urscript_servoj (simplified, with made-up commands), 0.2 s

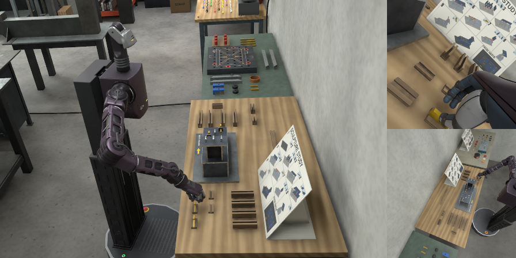R joints 73 75 -115 109 27 -27 64, 431 -307 49, 0 0 -100, 98 20 0, 15, tips 13 25 104, 20 53 106, 5 53 105, -8 34 55, -18 33 50. Torso joints 771. Base. Camera 805 -1489 1246, -24 80 -56, 97 24 -7
servoj([1.2788, 1.3057, -2.0013, 1.9014, 0.4676, -0.4728, 1.1216])
rq_move(207)
set_thumb([0.013, 0.025, 0.104])
set_index([0.020, 0.053, 0.106])
set_middle([0.005, 0.053, 0.105])
set_ring([-0.008, 0.034, 0.055])
set_little([-0.018, 0.033, 0.050])
set_torso([0.771])
set_base([0.000, 0.000, 0.0000])

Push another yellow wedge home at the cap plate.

servoj([1.2582, 1.2949, -1.9961, 1.8889, 0.4541, -0.4722, 1.1437])
rq_move(203)
set_thumb([0.013, 0.024, 0.104])
set_index([0.020, 0.054, 0.105])
set_middle([0.005, 0.054, 0.105])
set_base([0.000, 0.000, 0.0001])
